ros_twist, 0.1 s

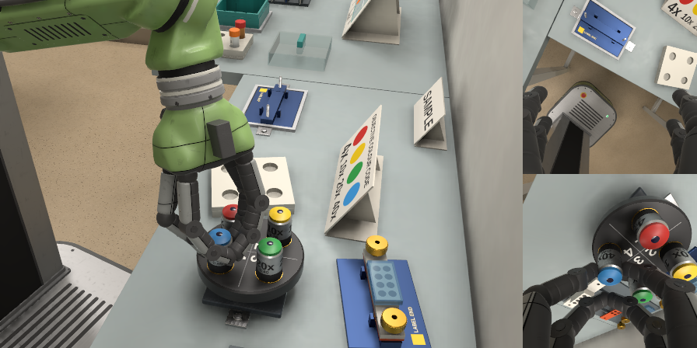R 601 -129 92, 31 -17 -93, 47 88 0, 20, tips 18 -17 145, 18 18 146, -18 2 144, -18 -7 146. L 326 199 222, 22 0 -98, 69 -71 15, 126, tips 18 74 147, 18 -74 147, -18 -74 147, -18 74 147. Camera 827 -467 481, -39 70 -60, 87 49 2

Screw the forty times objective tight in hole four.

right_twist: {linear: {x: -0.008, y: -0.016, z: -0.001}, angular: {x: -0.02, y: -0.08, z: -1.28}}
right_gripper: {position: 0.005}
right_thumb: {thumb_x: 0.000, thumb_y: 0.000, thumb_z: 0.000}
right_index: {index_x: 0.000, index_y: 0.000, index_z: 0.000}
right_middle: {middle_x: 0.000, middle_y: 0.000, middle_z: 0.000}
right_ring: {ring_x: 0.000, ring_y: 0.000, ring_z: 0.000}
left_twist: {linear: {x: 0.000, y: 0.000, z: 0.000}, angular: {x: 0.00, y: 0.00, z: 0.00}}
left_gripper: {position: 0.126}
left_thumb: {thumb_x: 0.000, thumb_y: 0.000, thumb_z: 0.000}
left_index: {index_x: 0.000, index_y: 0.000, index_z: 0.000}
left_middle: {middle_x: 0.000, middle_y: 0.000, middle_z: 0.000}
left_ring: {ring_x: 0.000, ring_y: 0.000, ring_z: 0.000}
